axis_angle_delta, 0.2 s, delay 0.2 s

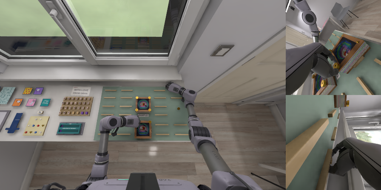R 625 -248 15, 78 7 -62, 4 99 15, 19, tips 14 23 124, 23 70 126, 5 44 74, -11 40 66, -27 38 59. L 290 49 78, 27 -18 -94, 17 98 -14, 7, tips 14 -30 125, 22 -60 126, 5 -44 68, -11 -41 60, -27 -39 55. Base. Head 0 69. Camera 216 0 814, 36 0 -93, 0 -100 0

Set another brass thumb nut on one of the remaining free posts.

right position: 0.1 0.0 -0.1; rotation: 0.64 0.54 0.54 0.1; gripper: 1.1; thumb: 0.1 0.4 0.0; index: 0.0 -0.7 0.0; middle: 0.0 0.0 0.0; ring: 0.0 0.0 0.0; little: 0.0 0.0 0.0
left position: 0.0 0.0 -0.1; gripper: 0.9; thumb: 0.0 0.1 0.0; index: 0.0 -0.1 0.0; middle: 0.0 0.0 0.0; ring: 0.0 0.0 0.0; little: 0.0 0.0 0.0
base: 0.0 0.0 0.0
head: -0.1 0.0
